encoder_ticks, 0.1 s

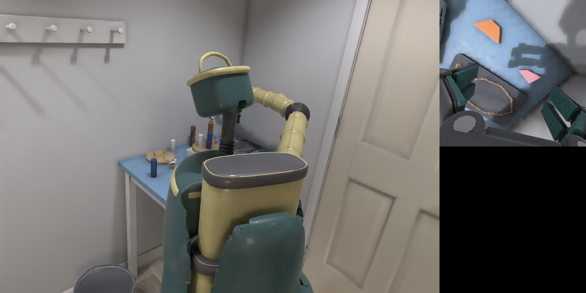R joints 116 41 62 62 112 90 -28, 923 -434 111, 1 0 -100, 71 -71 1, 112. Torso joints 398. Base. Camera -700 355 736, 84 -37 -39, -37 -92 9
3365,2512,2750,2756,3317,3067,1725,112,398,0,0,2048

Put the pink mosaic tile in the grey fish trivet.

3361,2514,2750,2761,3315,3060,1726,112,399,0,0,2048
